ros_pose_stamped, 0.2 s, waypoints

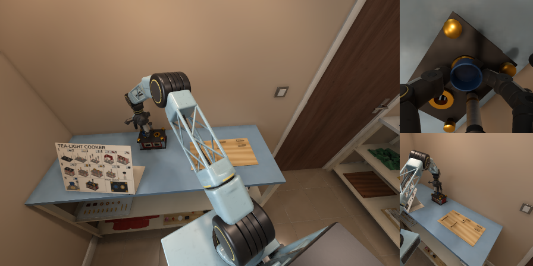R 884 153 1002, -1 2 -100, 98 20 0, 39, tips 0 -33 176, 30 94 176, 0 30 178, -30 95 176. Base. Camera 13 166 1759, 63 -33 -70, -46 -89 0
pose: {position: {x: 0.8839, y: 0.1534, z: 1.0019}, orientation: {x: -0.634, y: -0.773, z: -0.007, w: 0.010}}
gripper: {position: 0.0390}
thumb: {thumb_x: 0.0000, thumb_y: -0.0327, thumb_z: 0.1760}
index: {index_x: 0.0303, index_y: 0.0940, index_z: 0.1759}
middle: {middle_x: 0.0000, middle_y: 0.0296, middle_z: 0.1778}
ring: {ring_x: -0.0303, ring_y: 0.0951, ring_z: 0.1760}
base: {forward: 0.0000, left: 0.0000, turn_left: 0.000}

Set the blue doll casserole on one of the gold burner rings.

pose: {position: {x: 0.8837, y: 0.1532, z: 1.0008}, orientation: {x: -0.634, y: -0.774, z: -0.007, w: 0.010}}
gripper: {position: 0.0246}
thumb: {thumb_x: 0.0000, thumb_y: -0.0249, thumb_z: 0.1741}
index: {index_x: 0.0303, index_y: 0.0941, index_z: 0.1758}
middle: {middle_x: 0.0000, middle_y: 0.0182, middle_z: 0.1746}
ring: {ring_x: -0.0303, ring_y: 0.0949, ring_z: 0.1762}
base: {forward: 0.0001, left: 0.0000, turn_left: 0.000}
